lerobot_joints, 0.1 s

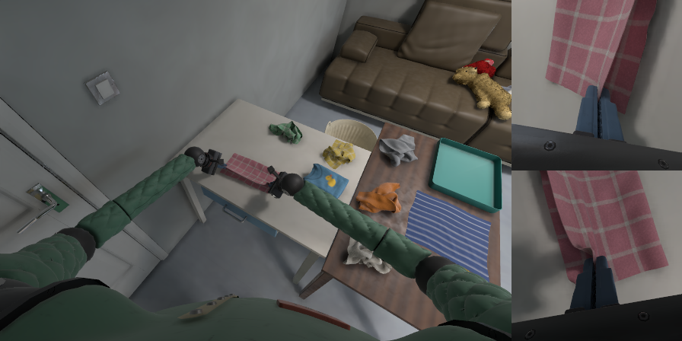R joints 25 28 -60 94 -157 49 -8, 713 -9 794, 47 36 -81, 84 -46 29, 2. L joints 22 35 -41 83 55 -45 86, 804 236 793, 43 -43 -80, -78 27 -56, 2. Torso joints 939. Base. Head 6 53. Camera 136 9 1689, 59 6 -81, 10 -100 0
{"right_j1.pos": 24.7, "right_j2.pos": 27.8, "right_j3.pos": -59.8, "right_j4.pos": 93.7, "right_j5.pos": -157.3, "right_j6.pos": 49.1, "right_j7.pos": -8.3, "right_grip.pos": 2, "left_j1.pos": 21.6, "left_j2.pos": 34.7, "left_j3.pos": -40.6, "left_j4.pos": 82.8, "left_j5.pos": 55.1, "left_j6.pos": -45.4, "left_j7.pos": 86.5, "left_grip.pos": 2, "t1.pos": 938.9, "forward.pos": 0.0, "left.pos": 0.0, "turn_left.pos": 0.0, "pan.pos": 5.6, "tilt.pos": 53.2}

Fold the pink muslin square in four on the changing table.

{"right_j1.pos": 24.1, "right_j2.pos": 27.4, "right_j3.pos": -59.9, "right_j4.pos": 93.3, "right_j5.pos": -158.6, "right_j6.pos": 48.5, "right_j7.pos": -8.0, "right_grip.pos": 5, "left_j1.pos": 21.1, "left_j2.pos": 34.5, "left_j3.pos": -40.5, "left_j4.pos": 82.1, "left_j5.pos": 55.7, "left_j6.pos": -44.2, "left_j7.pos": 85.4, "left_grip.pos": 0, "t1.pos": 938.9, "forward.pos": -0.1, "left.pos": -0.1, "turn_left.pos": 0.0, "pan.pos": 5.6, "tilt.pos": 53.3}
